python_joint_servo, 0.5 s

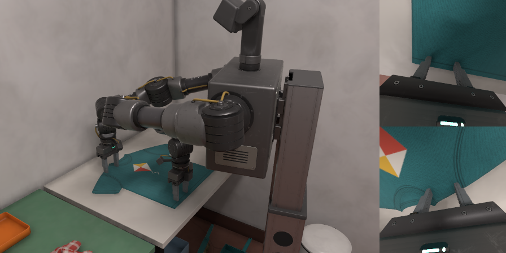R joints 79 -6 -109 27 -72 10 140, 645 -105 20, 0 0 -100, 23 97 0, 55. L joints 83 -15 -119 115 -67 -17 24, 280 -18 20, 0 0 -100, -23 -97 0, 55. Torso joints 749. Base. Camera -73 954 764, 28 -87 -40, -95 -31 1
right.servo_j([1.374, -0.106, -1.905, 0.475, -1.249, 0.181, 2.442])
right.gripper.move(0.055)
left.servo_j([1.457, -0.254, -2.083, 2.003, -1.171, -0.296, 0.421])
left.gripper.move(0.055)
torso.move(0.749)
base.move(0.000, 0.000, 0.000)

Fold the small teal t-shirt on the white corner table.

right.servo_j([1.361, -0.128, -1.932, 0.427, -1.235, 0.207, 2.428])
left.servo_j([1.443, -0.252, -2.094, 1.989, -1.165, -0.308, 0.406])
